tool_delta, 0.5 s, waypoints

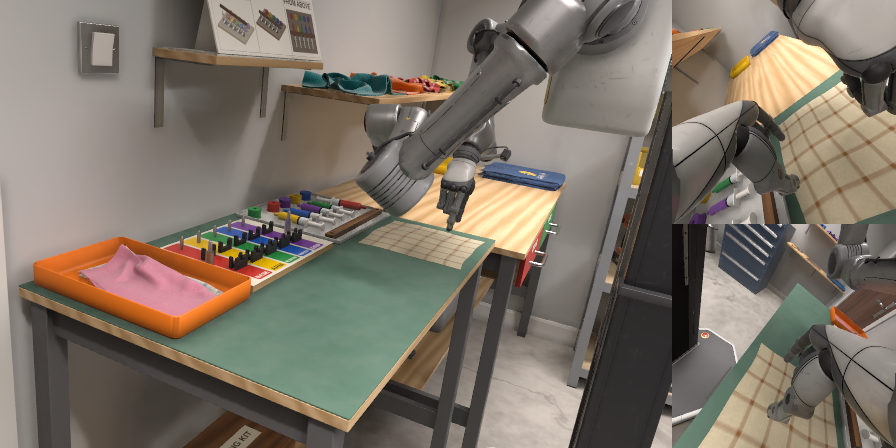R 324 354 1279, 0 100 -1, -45 -1 -89, 48, tips 11 7 134, 16 95 135, 7 48 80, -11 43 72. L 184 344 1350, 0 100 0, -45 0 -89, 39, tips 12 -13 134, 16 -89 136, 7 -47 80, -11 -43 72. Base. Camera 434, 3 29 96, 99 -11 0

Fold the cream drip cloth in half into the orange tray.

R500502500500500500501t500500500i500500500m500500499r500500500 L500503500500500500499t500500500i500500500m500500500r500500500 B500469500
